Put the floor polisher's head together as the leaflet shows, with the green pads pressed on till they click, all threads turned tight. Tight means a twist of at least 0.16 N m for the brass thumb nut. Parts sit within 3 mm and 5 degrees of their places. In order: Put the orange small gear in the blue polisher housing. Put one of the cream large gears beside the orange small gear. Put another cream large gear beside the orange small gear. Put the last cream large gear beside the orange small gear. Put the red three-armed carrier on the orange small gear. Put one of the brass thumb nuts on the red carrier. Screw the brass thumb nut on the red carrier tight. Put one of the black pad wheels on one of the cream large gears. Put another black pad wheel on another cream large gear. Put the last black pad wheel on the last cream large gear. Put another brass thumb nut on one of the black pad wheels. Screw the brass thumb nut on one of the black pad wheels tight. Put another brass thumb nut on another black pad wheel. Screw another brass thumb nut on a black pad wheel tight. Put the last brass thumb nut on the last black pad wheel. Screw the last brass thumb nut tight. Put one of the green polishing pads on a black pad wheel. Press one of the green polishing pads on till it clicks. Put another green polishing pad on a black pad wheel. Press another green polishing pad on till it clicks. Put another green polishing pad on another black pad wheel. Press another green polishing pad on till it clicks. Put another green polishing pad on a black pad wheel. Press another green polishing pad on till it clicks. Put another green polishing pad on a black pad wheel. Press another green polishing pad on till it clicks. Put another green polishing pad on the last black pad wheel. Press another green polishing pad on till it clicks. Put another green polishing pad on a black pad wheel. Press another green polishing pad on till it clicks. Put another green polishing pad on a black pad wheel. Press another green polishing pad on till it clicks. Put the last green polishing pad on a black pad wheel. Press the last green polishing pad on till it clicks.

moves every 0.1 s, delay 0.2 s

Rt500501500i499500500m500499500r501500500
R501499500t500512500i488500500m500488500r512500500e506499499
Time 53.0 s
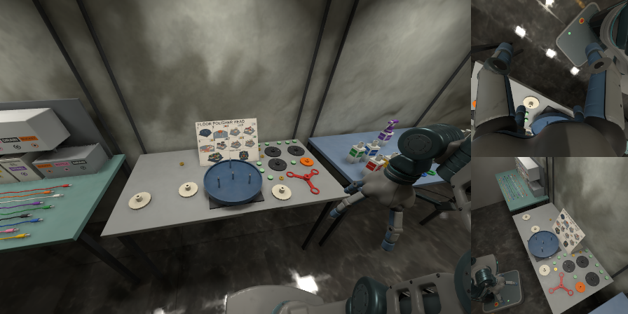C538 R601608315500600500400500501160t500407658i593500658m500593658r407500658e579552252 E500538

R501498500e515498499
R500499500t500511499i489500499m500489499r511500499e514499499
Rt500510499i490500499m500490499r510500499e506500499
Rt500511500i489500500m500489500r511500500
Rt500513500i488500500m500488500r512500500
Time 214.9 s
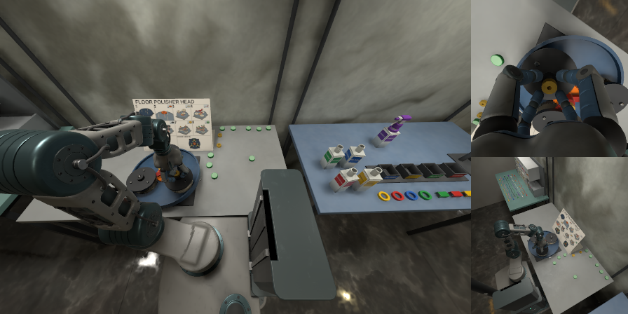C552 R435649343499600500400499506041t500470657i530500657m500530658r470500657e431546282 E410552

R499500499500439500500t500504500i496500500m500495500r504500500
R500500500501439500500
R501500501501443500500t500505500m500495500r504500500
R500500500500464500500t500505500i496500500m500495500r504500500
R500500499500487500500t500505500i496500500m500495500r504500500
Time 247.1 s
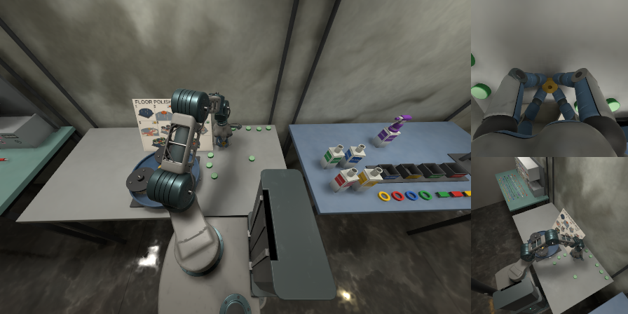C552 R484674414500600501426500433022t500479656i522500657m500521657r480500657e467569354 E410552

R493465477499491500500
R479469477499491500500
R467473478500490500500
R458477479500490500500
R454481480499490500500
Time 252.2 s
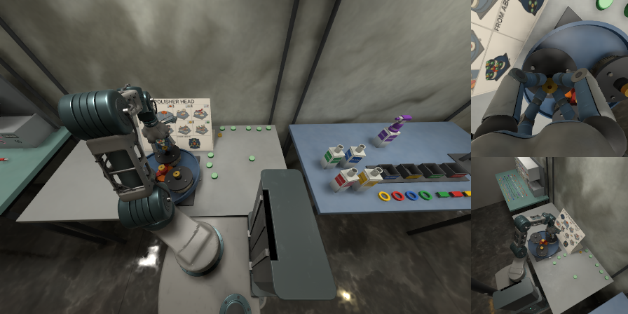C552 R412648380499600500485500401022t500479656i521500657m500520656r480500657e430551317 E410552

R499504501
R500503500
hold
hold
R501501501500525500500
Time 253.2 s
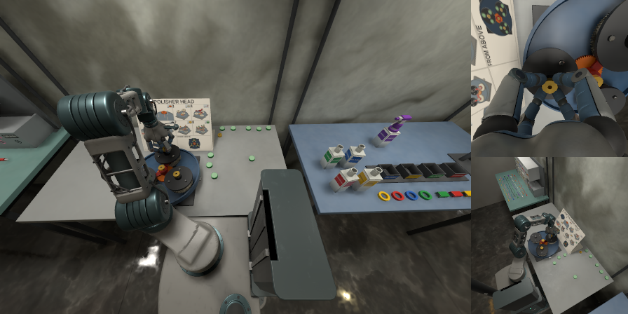C552 R412649380500600500419500442022t500479656i522500657m500521656r480500657e428552317 E410552

R501501500500561500500
R500501500500562500500
R500501500499562500500
R500501500499562500500
R500501500500562500500i464499476m501467479r535499477
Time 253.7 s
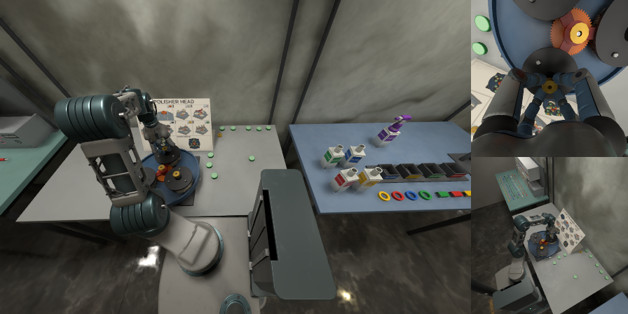C552 R412649380500600500412500548022t500479656i522500657m500520656r480500657e426553316 E410552

R500501500500561500500i464499476m501467479r535499477
R500501500500561500500i464499476m501467479r535499477
R499501500500561500500i464499475m501467478r535499476
R499501500500561500500i464499475r535499476e496505498
R499501501500561500500i464499476m501467479r535499477
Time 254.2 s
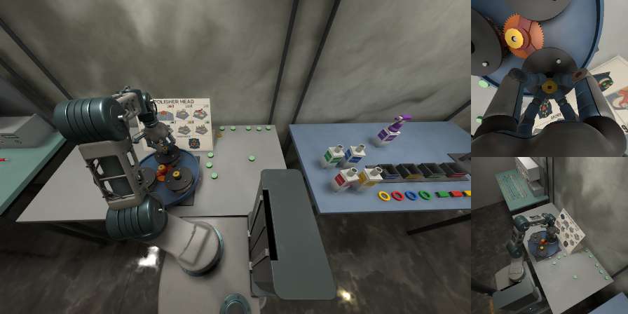C552 R412649380500600500505500600022t500479656i521500657m500520656r480500657e425554316 E410552

R499501501500561500500i464499476m501467479r535499477
R499501501500561500500i464499476m501467479r535499477
R499501501500561500500i464499476m501467479r535499477
R499501501500561500500i464499476m501467479r535499477
R499501501500561500500i464499476m501467479r535499477
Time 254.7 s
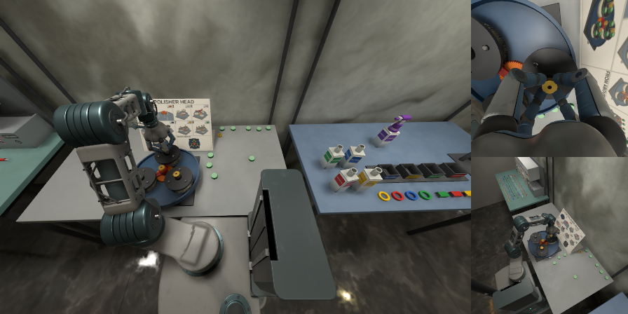C552 R412649380500600499592500539022t500479656i521500657m500520656r480500657e424556315 E410552

R499501501500561499500t500516492i472499483m501474485r528499483
R499501502500561499500t500506498i490500496m500491496r510500496
R499501502501553500500t500499500i501500500m500501500r499500500
R500501501501512500500t500497500i503500500m500503500r497500500
R500501501500467500500t500495500i505500500m500504500r495500500
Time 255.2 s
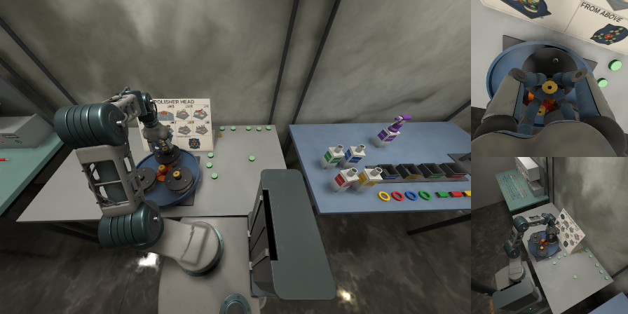C552 R412649380500600500578500437025t500479657i522500657m500522657r479500658e424557315 E410552

R500501501500444500500t500492500i507500500m500507500r491500499
R500500500500439500500t500494500m500507500r491500499
R500500500500438500500m500504500r495500499
R500500500500439500500t500499501i501500500r499500500
R500500500500439500500
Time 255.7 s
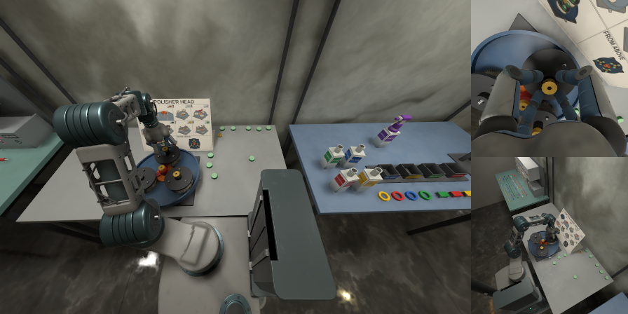C552 R412649380500600500598500520041t500470657i530500657m500530657r469500657e424556315 E410552

R500499500500439500500e500501500
R500500500499439500500
R500500500499439500500
R500500500500439501500
R500500500500440501500
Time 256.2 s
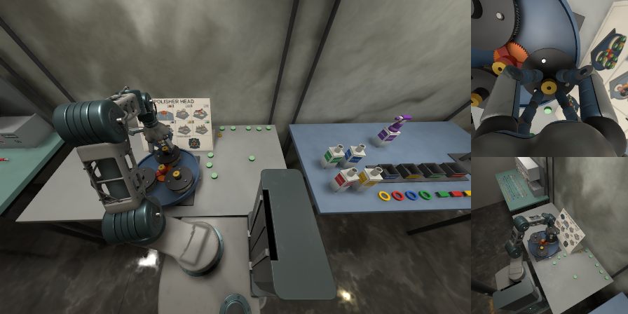C552 R412649380500600500524500597041t500470658i530500657m500530657r470500657e425555315 E410552

R500500500500440500500
R500500500500439500500
R500500500500439500500
R500500500500439500500
R500500500500439500500
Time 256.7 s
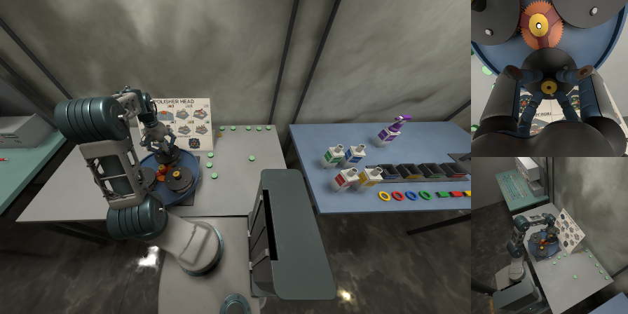C552 R412649380500600500423500564041t500470658i530500657m500530657r470500657e426554316 E410552

R500500500500439500500
R500500499500439500500
R500500499500440500500e500499499
R500500500500440500500
R500500500500439500500t500506500i495500500m500496500r504500500
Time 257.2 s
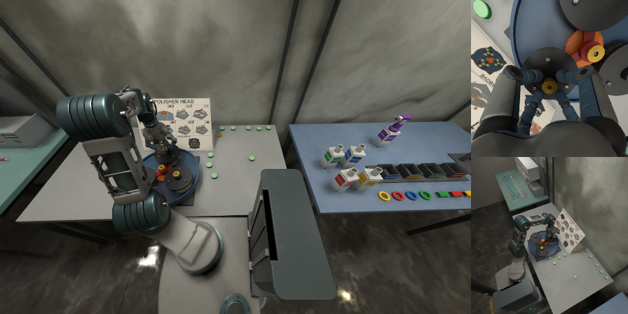C552 R412649380500600500409500459041t500470658i530500657m500530657r470500657e427553317 E410552

R501500501500439500500
R500500500500443500500t500506500i495500500m500496500r504500500
R499499499500464501500t500506500i495500500m500496501r504500501
R500499500500487500500t500506500i495500500m500496501r504500501
R501500500500498500500t500506500i495500500m500496500r505500500
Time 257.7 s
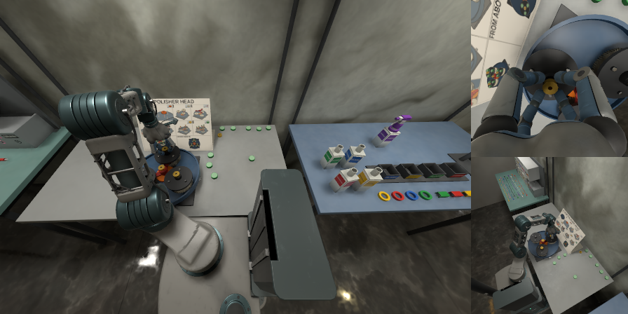C552 R412649380500600500483500401030t500477658i525500657m500526657r474500657e429552318 E410552

Rt500500499i499500500m500494500r506500500
Rm500499500r506500500
R500501500500505500500t500509496i490500496m500490496r509500496
R500501500500525500500t500519491i476500487m500477487r522500487
R500500500500547500500t500526486i464500477m500466478r533500477
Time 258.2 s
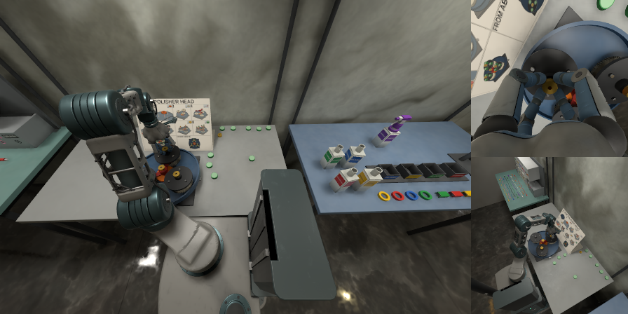C552 R412649380500600500483500402025t500479658i523500658m500523658r478500659e429552318 E410552

R500500500500559500500t500524487i467500479m500467479r532500479
R499500500500561500500t500526485i464500476m500465476r534500477
R499500500500561499500
R499500500500561499500t500525486m500465477
R499500500500561500500
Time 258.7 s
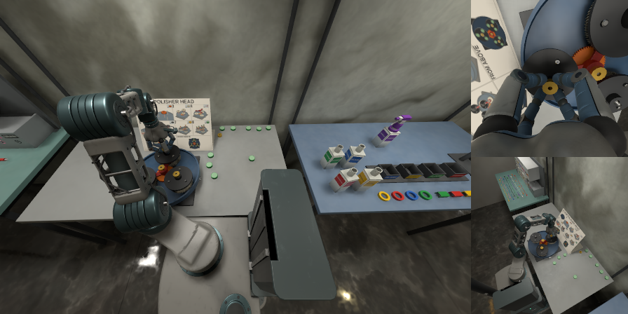C552 R412649380500600500408500462022t500481657i521500657m500522657r480500657e427553317 E410552

R499500500500561500500
R499500501500561500500
R499500501500561500500
R499499501501560500500
R499500501501560500500
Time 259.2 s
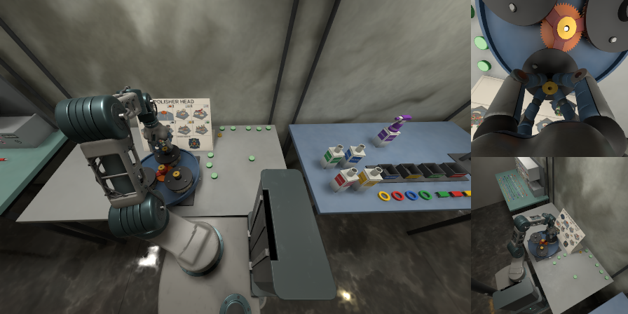C552 R412649380500600499426500567022t500481657i521500657m500522657r480500657e426554316 E410552

R499500502500561500500
R499499502500561500500
R499500502500561500500
R500500502501561500500
R500500502501561500500
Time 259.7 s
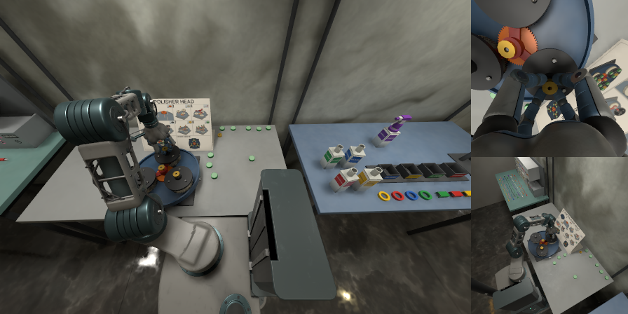C552 R412649380500600499527501596022t500481657i521500657m500522657r480500657e425555316 E410552

R500500502500561500500
R500500502500561500500
R500500502500561500500
R500500501500561499500
R501500501500561499500t500519490i472499484m501472484r527499484
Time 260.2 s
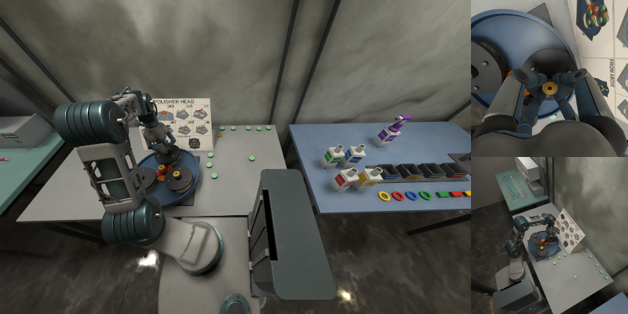C552 R412649380500600500598500517022t500481657i521500657m500522657r480500657e425556315 E410552

R501500501501561500500t500507498i490500496m500490496r510500496
R501500501501553500500t500499500i501500500m500501500r499500500
R501500500500512500500t500497500i503500500m500503500r497500500e499502498
R500500500500467500500t500495499i505500499m500505499r496500499
R500500500500443500500t500491499i509500499m500508499r492500499
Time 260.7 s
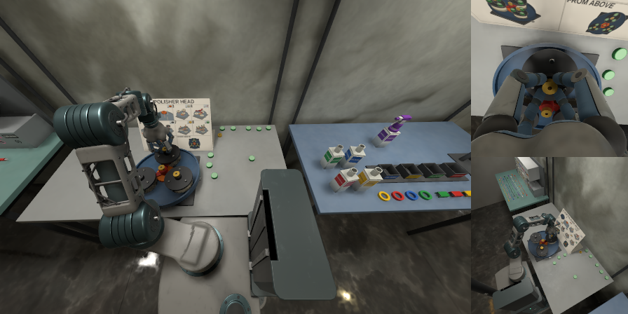C552 R412649380500600500579500439027t500478658i523500658m500524658r477500658e424557314 E410552

R500500500500439500500t500491500i507500500
R500500500500439500500t500495500i504500500m500503500r496500500
R500500500500439500500t500499500
R500500500500439500500t500501500
R500500500500439500500
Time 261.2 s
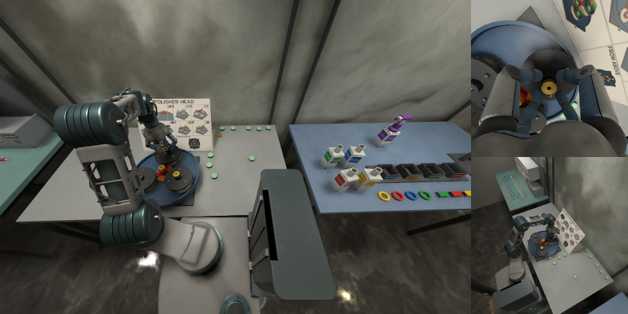C552 R412650380500600500591500541043t500469657i530500657m500531657r470500657e424556315 E410552

R500500500500439500500
R500500500500439500500
R500500500500439500500
R500500500500439500500e500501500
R500500500500439500500
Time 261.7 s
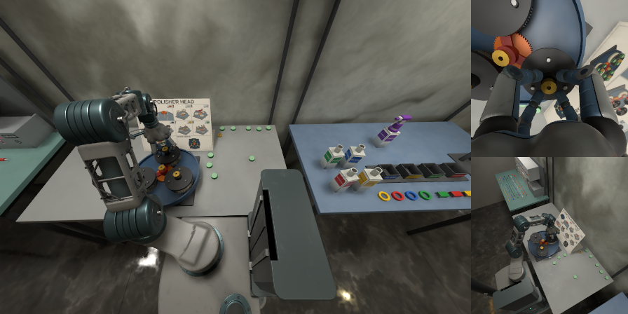C552 R412650380500600500502500600041t500470657i530500657m500531657r470500657e425555316 E410552

R500500499500439500500
R500500500500439500500
R500500500500440500500
R500499500500440500500
R500499500500439500500
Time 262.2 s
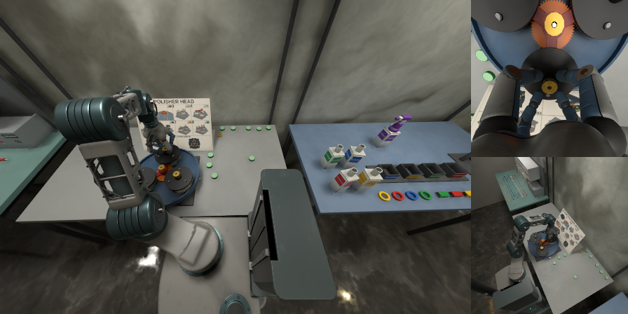C552 R412649380500600500411500546041t500470657i530500657m500530657r470500657e426554316 E410552

R500500500500439500500
R500500500500439500500
R500500500500439500500
R500500500500439500500t500505500i496500500m500496500r504500500
R500500499500440500500
